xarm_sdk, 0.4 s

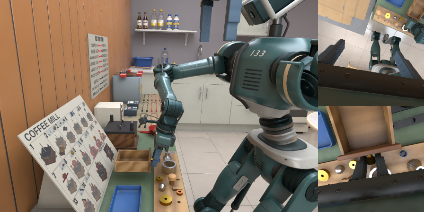R 423 -13 821, 26 -3 -96, -13 -99 0, 19. L 350 262 1248, 0 0 -100, 0 -100 0, 110. Base. Camera 533 688 1224, -16 -95 -26, -99 16 3
right.set_servo_cartesian([423.2, -12.7, 820.9, -180.0, -15.3, -7.7])
right.set_gripper_position(145)
left.set_servo_cartesian([350.1, 261.6, 1248.3, 179.9, 0.0, 0.0])
left.set_gripper_position(850)
base.move(0.0, 0.0, 0.0)

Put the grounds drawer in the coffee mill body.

right.set_servo_cartesian([363.4, -73.1, 836.5, -180.2, -14.7, -7.7])
right.set_gripper_position(0)
left.set_servo_cartesian([349.9, 260.9, 1248.3, 180.0, 0.0, 0.0])
